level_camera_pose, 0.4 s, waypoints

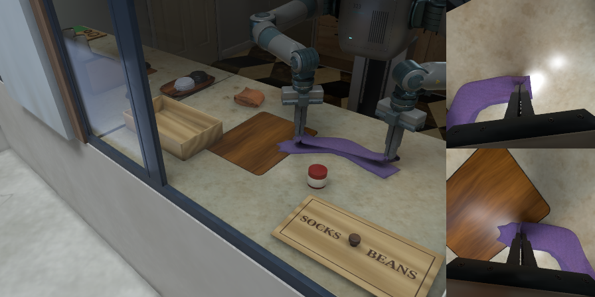R 226 670 1069, 0 100 1, 100 0 -3, 4. L 480 671 915, 0 100 1, 53 0 -85, 3. Base. Camera 726, -3 56 83, 100 6 0
R557668517500600501600500497004 L620668479500600501553500415003 B500500500

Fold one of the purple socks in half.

R552674510500600500600500495032 L615674472500600500552500414033
